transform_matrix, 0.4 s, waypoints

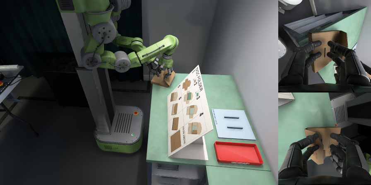R 383 -37 903, -14 4 -99, -95 28 14, 29, tips 18 -23 147, 18 23 147, -18 23 146, -18 -25 147. L 358 56 864, 65 -19 -74, 71 -21 67, 15, tips 18 15 147, 18 -16 147, -18 -16 147, -18 15 147. Base. Camera 370 -1000 1677, -11 70 -70, 99 12 -4
right matrix: -0.283 -0.950 -0.136 0.383 -0.959 0.280 0.043 -0.037 -0.003 0.142 -0.990 0.903; gripper: 0.029; thumb: 0.018 -0.023 0.147; index: 0.018 0.023 0.147; middle: -0.018 0.023 0.146; ring: -0.018 -0.025 0.147
left matrix: 0.284 0.708 0.646 0.358 0.959 -0.210 -0.192 0.056 0.000 0.674 -0.739 0.864; gripper: 0.015; thumb: 0.018 0.015 0.147; index: 0.018 -0.016 0.147; middle: -0.018 -0.016 0.147; ring: -0.018 0.015 0.147
base: 0.000 0.000 0.000

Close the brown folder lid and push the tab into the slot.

right matrix: -0.281 -0.953 -0.116 0.353 -0.960 0.279 0.038 -0.026 -0.003 0.122 -0.993 0.876; ring: -0.018 -0.022 0.147
left matrix: 0.282 0.712 0.643 0.354 0.959 -0.210 -0.188 0.057 0.001 0.670 -0.742 0.859; gripper: 0.024; index: 0.018 -0.024 0.149; middle: -0.018 -0.025 0.150
